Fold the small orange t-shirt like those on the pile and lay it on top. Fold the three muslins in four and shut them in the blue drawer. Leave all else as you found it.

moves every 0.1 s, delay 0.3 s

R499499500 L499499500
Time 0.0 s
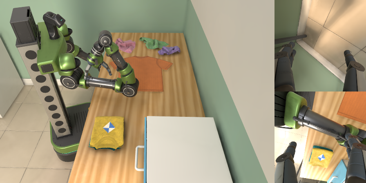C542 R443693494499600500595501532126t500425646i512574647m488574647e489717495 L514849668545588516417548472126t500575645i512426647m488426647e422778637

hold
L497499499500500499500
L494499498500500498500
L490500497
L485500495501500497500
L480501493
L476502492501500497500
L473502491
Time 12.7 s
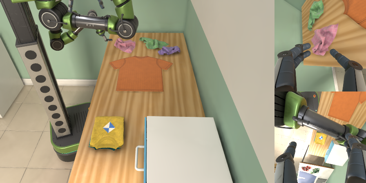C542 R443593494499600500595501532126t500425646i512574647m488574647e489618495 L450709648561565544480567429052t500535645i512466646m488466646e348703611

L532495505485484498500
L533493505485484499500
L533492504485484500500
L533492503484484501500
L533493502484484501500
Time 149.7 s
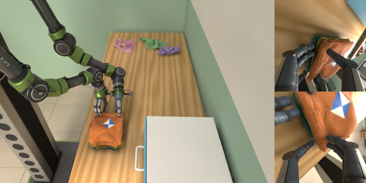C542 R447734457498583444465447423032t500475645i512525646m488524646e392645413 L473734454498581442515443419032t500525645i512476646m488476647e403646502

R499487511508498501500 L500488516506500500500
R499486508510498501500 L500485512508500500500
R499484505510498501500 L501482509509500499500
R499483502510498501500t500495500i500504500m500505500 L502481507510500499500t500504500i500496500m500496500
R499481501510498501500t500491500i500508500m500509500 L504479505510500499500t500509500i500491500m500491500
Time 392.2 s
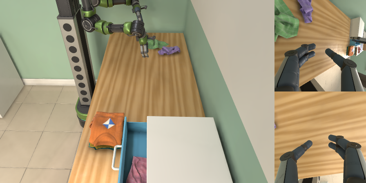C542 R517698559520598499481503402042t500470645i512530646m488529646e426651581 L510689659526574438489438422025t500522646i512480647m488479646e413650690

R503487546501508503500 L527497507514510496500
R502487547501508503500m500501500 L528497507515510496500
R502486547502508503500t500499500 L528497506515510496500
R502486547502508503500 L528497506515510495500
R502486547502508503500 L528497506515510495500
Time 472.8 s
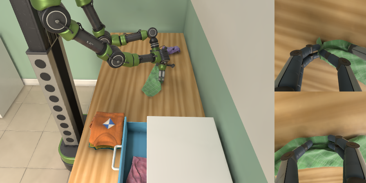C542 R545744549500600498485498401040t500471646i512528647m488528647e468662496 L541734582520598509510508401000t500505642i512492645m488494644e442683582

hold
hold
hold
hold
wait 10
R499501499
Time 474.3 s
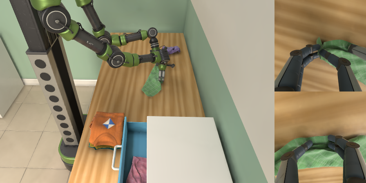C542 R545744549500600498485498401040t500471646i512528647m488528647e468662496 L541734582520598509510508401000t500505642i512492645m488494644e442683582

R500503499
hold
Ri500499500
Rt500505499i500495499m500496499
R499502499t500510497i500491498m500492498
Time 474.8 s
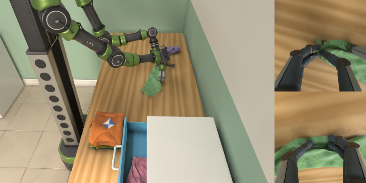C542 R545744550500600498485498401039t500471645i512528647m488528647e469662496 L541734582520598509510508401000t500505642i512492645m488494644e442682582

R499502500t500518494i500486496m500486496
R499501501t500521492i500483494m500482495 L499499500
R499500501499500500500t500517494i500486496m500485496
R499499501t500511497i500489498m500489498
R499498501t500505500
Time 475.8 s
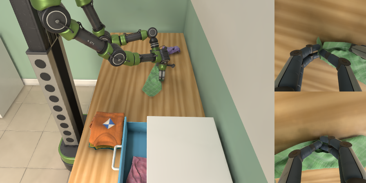C542 R546745550500600497485497401000t500495639i512508643m488507642e470660497 L541734582520598509510508401000t500505642i512492645m488494644e442683582

R499500501499500500500t500511495i500488495
R499500501498500501500i500488495
R499500501
R499500501499500500500t500511494i500487494m500490496
hold
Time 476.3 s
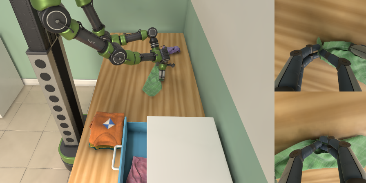C542 R546745551500600496485496401000t500496640i512507644m488505643e471659498 L541734582520598509510508401000t500505642i512492645m488494644e442683582

hold
Rt500512494 L499499499
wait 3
R499500499
hold
hold
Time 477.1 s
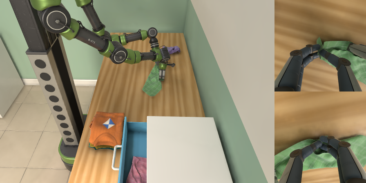C542 R546745552499600494485494401000t500496641i512508644m488505643e472658499 L541734582520598509510508401000t500505642i512492645m488494644e442683582

hold
hold
hold
hold
hold
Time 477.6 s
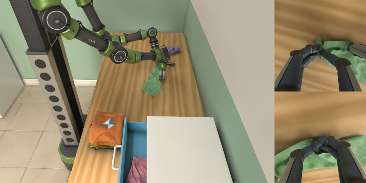C542 R546745552499600494485494401000t500496641i512508644m488505643e472658499 L541734582520598509510508401000t500505642i512492645m488494644e442683582

hold
hold
hold
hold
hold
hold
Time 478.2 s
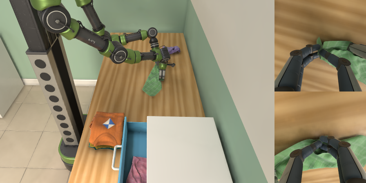C542 R546745552499600494485494401000t500496641i512508644m488505643e472658499 L541734582520598509510508401000t500505642i512492645m488494644e442683582

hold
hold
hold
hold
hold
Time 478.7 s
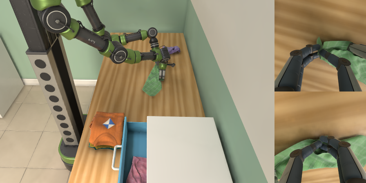C542 R546745552499600495485494401000t500496641i512508644m488505643e472658499 L541734582520598509510508401000t500505642i512492645m488494644e442683582

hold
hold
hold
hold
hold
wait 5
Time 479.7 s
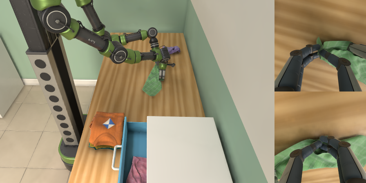C542 R546745552499600494485494401000t500496641i512508644m488505643e472658499 L541734582520598509510508401000t500505642i512492645m488494644e442683582

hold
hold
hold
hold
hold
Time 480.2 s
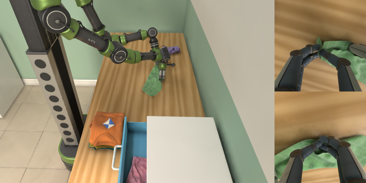C542 R546745552499600494485494401000t500496641i512508644m488505643e472658499 L541734582520598509510508401000t500505642i512492645m488494644e442683582

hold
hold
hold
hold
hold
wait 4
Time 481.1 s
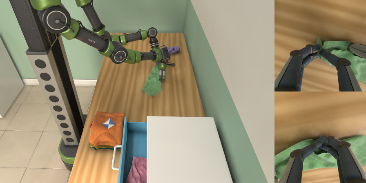C542 R546745552499600494485494401000t500496641i512508644m488505643e472658499 L541734582520598509510508401000t500505642i512492645m488494644e442683582

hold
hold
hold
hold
R498497499500500499500 L500498500
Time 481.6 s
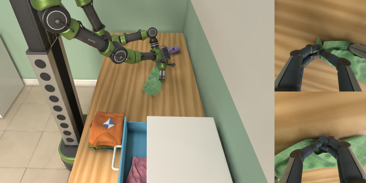C542 R546745552499600494485494401000t500496641i512508644m488505643e472658499 L541734582520598509510508401000t500505642i512492645m488494644e442683582

R497492498500499497500 L501497500500501500500
R495484497500498494500i500486494m500490496 L503494501499502499500
R494475496500498491500 L505491501499503498500
R492467493499497488500 L506486501499504498500
R491462491499497487500t500512494m500492496 L505483500499505497500
R491459490499497486500 L504479499498505497500
R492458489499497486500 L503477498498505496500
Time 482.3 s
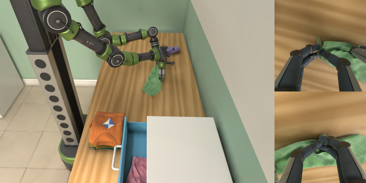C542 R545741551505600494487495401000t500497641i512507645m488503643e466664497 L542733582521598508509507401000t500505642i512492645m488494644e443682582

R494459488498496486500m500491496 L502473495499504493500
R495459486498496487500i500485494 L500471493501504491500
R495460485498496488500 L498467489501504489500
R496461483498497488500t500513493i500485493 L497464486501504488500
R497463482497497489500 L497463483501503488500
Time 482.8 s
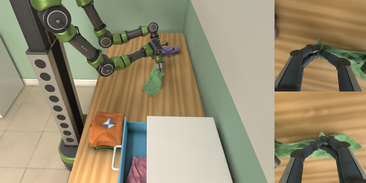C542 R543724548525597494490496401000t500497641i512507645m488503643e452674491 L544724582526596505502504400000t500505642i512492645m488494644e444682583

R498464482497497489500 L497462482501503489500
R499465482498497489500 L497462481501503490500
R499466481498497489500 L497462481501504490500
R499466480498497489500 L497462480501504489500
R498466479498496489500 L497463480502503489500
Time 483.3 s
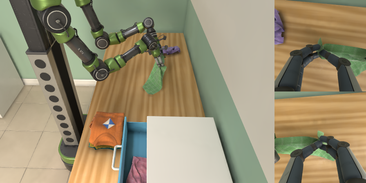C542 R542708541541591492495494400000t500497641i512507645m488502643e445678486 L544710577542591504498506400000t500505642i512492645m488494644e439683581

R498465478497496489500 L498463479502503489500
R498464478497496489500 L498463478502504489500
R498465477496497490500i500485493 L498464477503504489500
R499465477496497490500 L498465477503504489500
R499465476496496489500 L499465476503504489500
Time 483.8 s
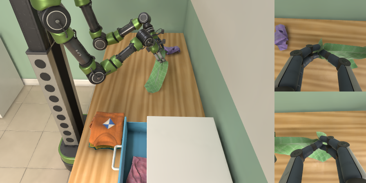C542 R542694533556583493499492400000t500497641i512507645m488502643e441681483 L543694569555583504494509401000t500505642i512492645m488494644e436684579

R499466475496496489500 L499465476503504489500
R498467474496496489500m500491495 L499466475503504489500
R499467474496497490500 L499467474503504489500
R499470475496497490500 L499470476503504489500
R499474477496497491500 L499473478503504491500
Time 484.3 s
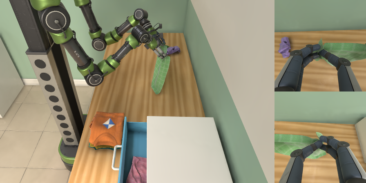C542 R542679523568573492503486401000t500497641i512507645m488502643e438682480 L544679559568573504490514401000t500505642i512492645m488494644e436684577

R499480483497498494500 L499480484502503493500
R499486488498499496500 L499486488501502495500
L499492494
R499496497
L499498499
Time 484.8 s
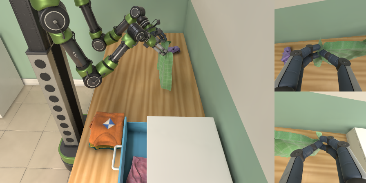C542 R542668513577563492506480402000t500497641i512507645m488502643e437682477 L544667549578563503487520403000t500505642i512492645m488494644e437684575

hold
hold
hold
hold
hold
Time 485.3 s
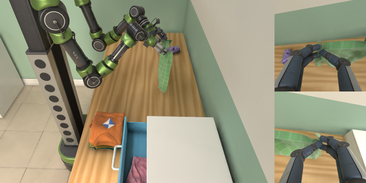C542 R543665512578562492505480402000t500497641i512507645m488502643e437682477 L544666548579561502487520403000t500505642i512492645m488494644e437684575

hold
hold
hold
hold
hold
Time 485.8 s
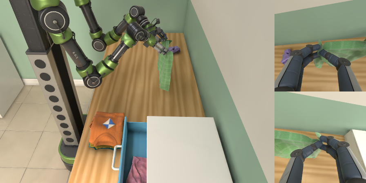C542 R543665512578562491505480402000t500497641i512507645m488502643e437682477 L544666548579561502487520403000t500505642i512492645m488494644e437684575

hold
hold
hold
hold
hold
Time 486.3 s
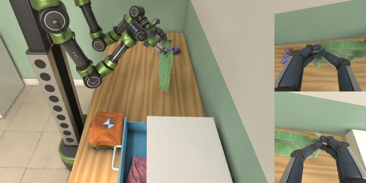C542 R543665512578562491505480402000t500497641i512507645m488502643e437682477 L544666548579561502487520403000t500505642i512492645m488494644e437684575

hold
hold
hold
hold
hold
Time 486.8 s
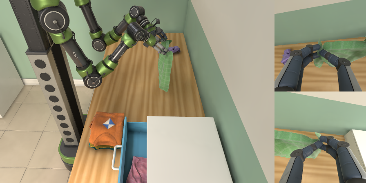C542 R543665512578562491505480402000t500497641i512507645m488502643e437682477 L544666548579561502487520403000t500505642i512492645m488494644e437684575

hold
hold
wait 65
R500503500497499497500 L500502500503500497500
R501506500494499495500 L501506500506500495500
R503510500491499493500 L503510499509501492500
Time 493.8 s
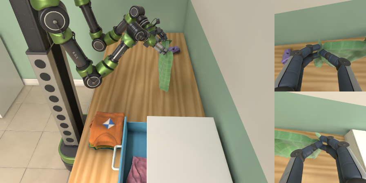C542 R543665512578562491505480402000t500497641i512507645m488502643e437682477 L544666548579561502487520403000t500505642i512492645m488494644e437684575

R504512500489499491500 L504512499511501491500
R504513501489499491500 L503512499511501491500
R503511500490499492500 L503511499510501492500
R501506500493500495500
L500503499503500497500
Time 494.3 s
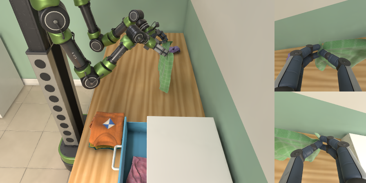C542 R544669512583554487505469405000t500497641i512507645m488502643e434683476 L545669548584554507488531406000t500505642i512492645m488494644e433685575

hold
L499500500
hold
hold
hold
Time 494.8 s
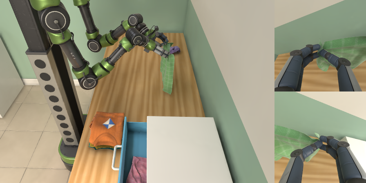C542 R545671512586548483503462408000t500497641i512507645m488502643e431684476 L546671548587548510490538408000t500505642i512492645m488494644e429685575

hold
hold
hold
hold
hold
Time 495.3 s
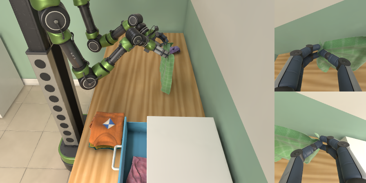C542 R545671512586548483503462408000t500497641i512507645m488502643e431684476 L546671548587548511490538408000t500505642i512492645m488494644e429685575

hold
hold
hold
hold
hold
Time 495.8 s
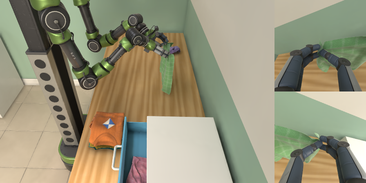C542 R545671512586548483503462408000t500497641i512507645m488502643e431684476 L546671548587548511490538408000t500505642i512492645m488494644e429685575

hold
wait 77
R499503500 L499502500
R499507500 L498506500
R497514500 L496513500
R494519500 L494520500
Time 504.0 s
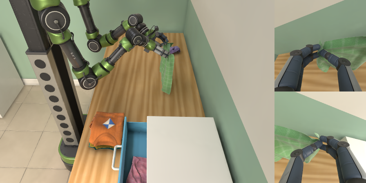C542 R545671512586548483503462408000t500497641i512507645m488502643e431684476 L546671548587548511490538408000t500505642i512492645m488494644e429685575

R490525500 L490526500
R485529500 L486529500
R481529501 L481529500
R477528501 L477527501
R473524501 L473524501
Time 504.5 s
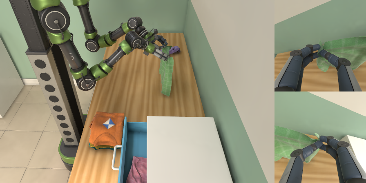C542 R544677512586548483503462408000t500497641i512507645m488502643e427685474 L545677548587548511490538408000t500505642i512492645m488494644e425686576

R470522500 L470522501
R469521500 L469521501
R469521500500499500500 L469521501
R470521501 L470521501500501500500
R471521501 L470522501
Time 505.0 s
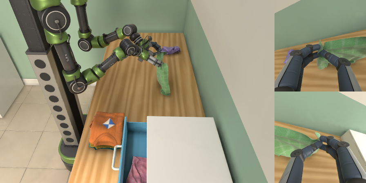C542 R534688512586548483503462408000t500497641i512507645m488502643e415686469 L536689548587548511490538408000t500505642i512492645m488494644e411686579

R471522501500499500500 L471522501500502500500
R471523501500498500500 L471522501
R471523500 L471522501500502500500
R471523500501498501500 L470523501500502501500
R471523500501498502500 L471523501500502502500
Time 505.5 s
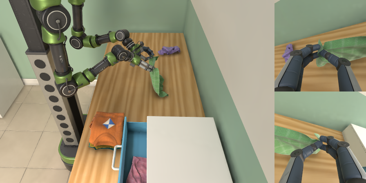C542 R522698513586548484504462408000t500497641i512507645m488502643e404686462 L523698549587548510489538408000t500505642i512492645m488494644e396684584

R471523501500498502500 L471523501500502502500
R472523500500497502500 L472523501500503502500
R472523501500496502500 L472523501500503502500
R474521500501496502500 L474522501500504502500
R477519500500496502500 L477520501500504502500
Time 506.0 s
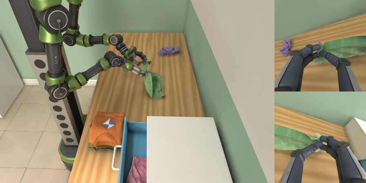C542 R510707513586549486507462408000t500497641i512507645m488502643e394684455 L512707549587549507486538409000t500505642i512492645m488494644e384680589

R483515500500497502500 L483515501
R488510500500497501500 L488510501500502501500
R493506500
R497503500
hold
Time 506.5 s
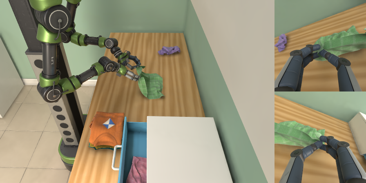C542 R500716513585552491513462408000t500497641i512507645m488502643e388681448 L502716549586552503481537409000t500505642i512492645m488494644e376676592

hold
hold
hold
hold
R500499501 L500500500
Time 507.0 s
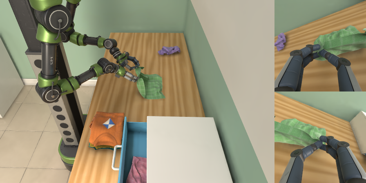C542 R499718514585552492514463408000t500497641i512507646m488502643e387680447 L500717550585552502479537410000t500505642i512492645m488494644e375675592

hold
hold
R500500500
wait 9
L500500500
hold
hold
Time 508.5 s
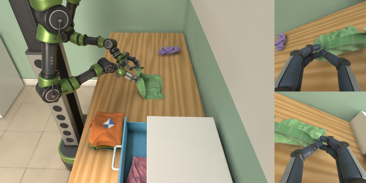C542 R499718514585552492514463408000t500497641i512507646m488502643e388681447 L500718550585552502479537410000t500505642i512492645m488494644e375675592

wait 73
R502497500 L502497500
R505494500500501500500 L505494500
R511488500 L511487500500498499500
R516483501500501499500 L517482500500497499500
R522478501500502499500 L522476501500496499500
R526475502 L526472501500496499500
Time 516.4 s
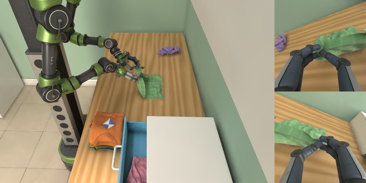C542 R499717514585552492514463408000t500498641i512507645m488502643e388681448 L501717550585552502479537410000t500505642i512492645m488494644e375676592

R528473502500502499500 L528470501500495499500
R529473502 L529470501500495499500
R530473502500501498500 L529470502500495499500
R530474502 L529470502500494498500
R530475503500501498500 L530470502500494498500
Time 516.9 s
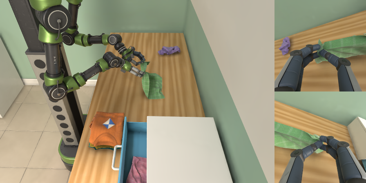C542 R510707514585551490511463408000t500498641i512507645m488502643e393683454 L511706550586551507485538408000t500505642i512492645m488494644e383679589

R530476503 L530470502500494498500
R529477503499500498500 L530470503500494498500
R528477504 L529470503501494499500
R527477505 L527468503501494499500
R525477506500499499500 L525467503500494499500
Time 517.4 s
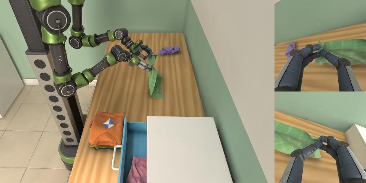C542 R523697515586549489510462408000t500498641i512507645m488502643e403686462 L524694551586549514494538408000t500505642i512492645m488494644e396684584

R524478506 L524465502500493499500
R522479506500498499500 L522465502500493500500
R520481506 L520466502500494500500
R517483505500498500500 L517470502500495500500
R512487504 L512477501500496500500
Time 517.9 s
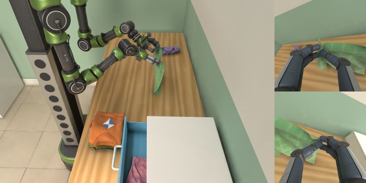C542 R534688518587548490510462408000t500498641i512507645m488502643e415686469 L535681552585548522502538408000t500505642i512492645m488494644e412686579

R507491502 L507484501
R503495502 L503491500
hold
L499498500
R499499500 L499499500
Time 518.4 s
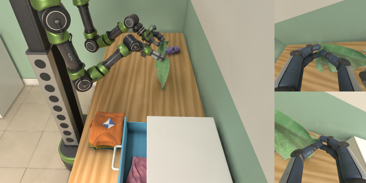C542 R540682519587548491512462408000t500498641i512507645m488502643e423685473 L542671553583548527508538408000t500505642i512492645m488494644e425686575

hold
hold
hold
hold
L498499500
